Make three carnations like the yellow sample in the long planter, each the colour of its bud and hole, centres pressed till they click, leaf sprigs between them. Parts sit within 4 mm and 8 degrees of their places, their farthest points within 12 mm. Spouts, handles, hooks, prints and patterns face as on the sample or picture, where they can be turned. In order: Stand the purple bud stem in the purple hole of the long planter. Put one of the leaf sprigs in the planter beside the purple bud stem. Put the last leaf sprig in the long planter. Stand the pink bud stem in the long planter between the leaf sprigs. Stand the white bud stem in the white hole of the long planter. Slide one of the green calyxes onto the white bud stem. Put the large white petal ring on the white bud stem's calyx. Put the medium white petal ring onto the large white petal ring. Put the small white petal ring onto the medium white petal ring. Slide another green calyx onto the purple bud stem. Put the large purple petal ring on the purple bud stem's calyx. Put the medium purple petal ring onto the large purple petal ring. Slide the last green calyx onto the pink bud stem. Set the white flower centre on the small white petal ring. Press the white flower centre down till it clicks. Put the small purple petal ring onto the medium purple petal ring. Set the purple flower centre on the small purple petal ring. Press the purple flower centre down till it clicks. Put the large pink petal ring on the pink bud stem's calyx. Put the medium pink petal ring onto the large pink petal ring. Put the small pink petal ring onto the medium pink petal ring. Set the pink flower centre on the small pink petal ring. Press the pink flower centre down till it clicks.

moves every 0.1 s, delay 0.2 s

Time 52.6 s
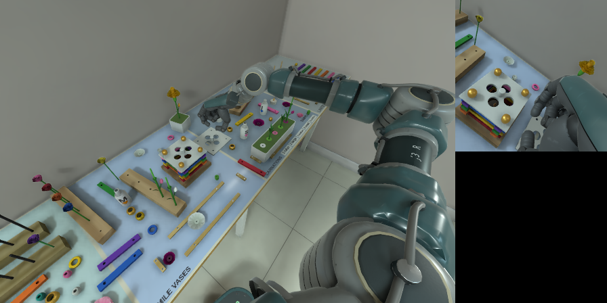C548 R483600366485598487410493543010t518529606i518565608m506544574r490540566l479539560e582552321 E466549

R483494482501482500500
R483494482501482500500
R482494481500482500500
R482494481500481500500
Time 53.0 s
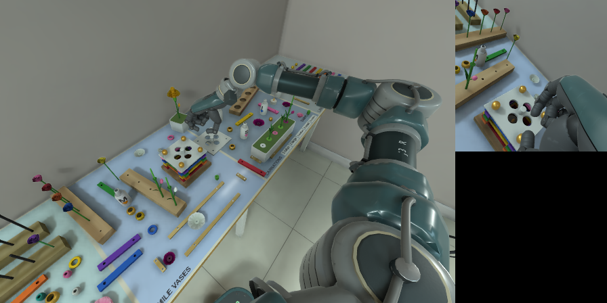C548 R475598358490598484402492516010t518529606i518565608m506544574r490540566l479539560e575552326 E466549

R482495481500481500500e480499512
R482495481500482500500e478498512
R482495481501482500500e478500511
R482496481501481500500e477500511
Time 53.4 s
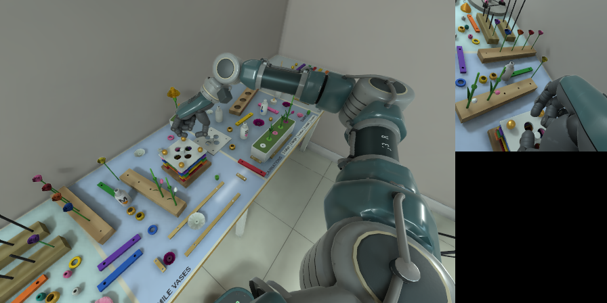C548 R467595350495598482401492485010t518529606i518565608m506544574r490540566l479539560e567552331 E466549

R482497482500481500500
R481497482500482500500
R480498482500482500500
R480498482500482500500
